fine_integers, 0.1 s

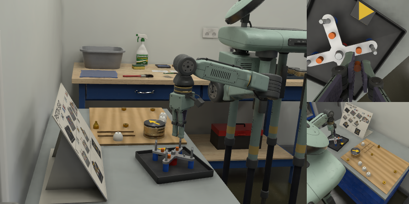R 532 397 974, 0 -1 -100, -75 -66 1, 9. Base. Camera 874 1636 1415, -18 -95 -25, -98 18 5
53188,39743,97425,28543,-12836,52,904,0,0,0

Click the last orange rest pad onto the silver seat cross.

52528,43794,97325,28869,-12381,-19,43,18,19,0
